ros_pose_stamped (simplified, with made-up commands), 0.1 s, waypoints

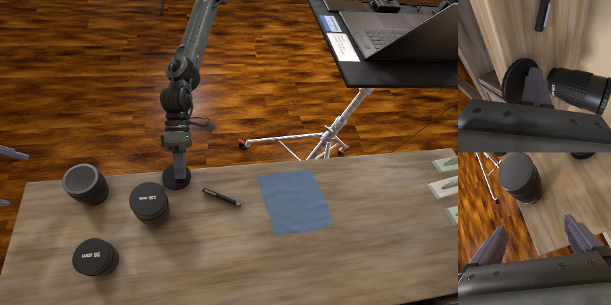R 527 -77 967, -1 63 -77, 95 -23 -20, 94. L 504 285 870, 79 -3 -61, 58 -28 77, 0. Camera 813 312 1515, -49 16 -86, 14 98 10
right_pose: {position: {x: 0.5267, y: -0.0773, z: 0.9668}, orientation: {x: -0.761, y: -0.555, z: -0.194, w: 0.274}}
right_gripper: {position: 0.0940}
left_pose: {position: {x: 0.5036, y: 0.2854, z: 0.8700}, orientation: {x: 0.720, y: 0.535, z: 0.346, w: 0.275}}
left_gripper: {position: 0.0000}

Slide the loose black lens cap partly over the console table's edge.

right_pose: {position: {x: 0.5257, y: -0.0778, z: 0.9668}, orientation: {x: -0.761, y: -0.555, z: -0.194, w: 0.274}}
left_pose: {position: {x: 0.4885, y: 0.2823, z: 0.8621}, orientation: {x: 0.726, y: 0.538, z: 0.336, w: 0.267}}
